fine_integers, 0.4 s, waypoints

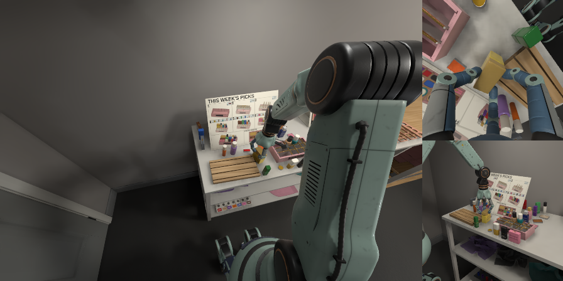R 404 -166 77, 0 0 -100, -20 98 0, 38, tips 0 -31 147, 21 14 145, -21 14 146. Base. Camera 49 191 693, 62 -16 -77, -25 -97 0
40408,-16591,7682,3096,-31226,-13,3813,0,-3058,14657,2108,1423,14513,-2103,1384,14572,0,0,0

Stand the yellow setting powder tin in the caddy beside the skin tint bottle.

40160,-17560,13682,-2702,-31278,-9,2313,0,-2035,14363,1802,687,14307,-1544,597,14261,-26,-30,1
